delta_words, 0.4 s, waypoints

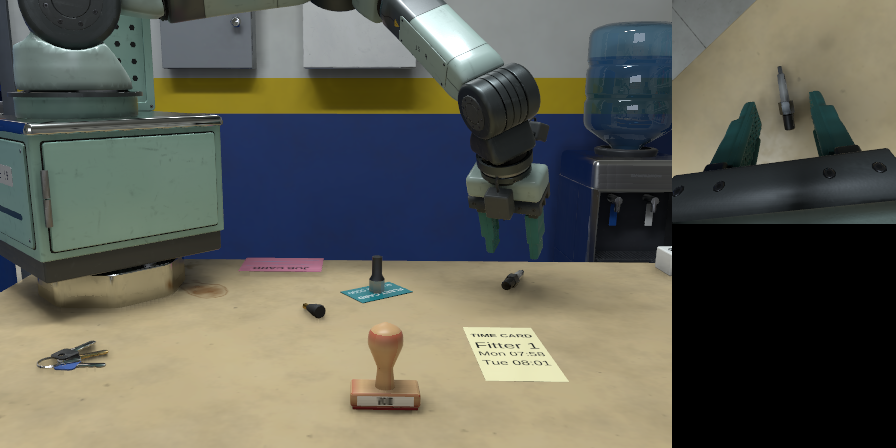R 248 218 867, 24 89 40, 85 1 -53, 50. Camera 282, 0 21 98, 100 0 0

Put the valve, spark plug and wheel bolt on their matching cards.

R right 4 down 45 away 8 tipaway 0
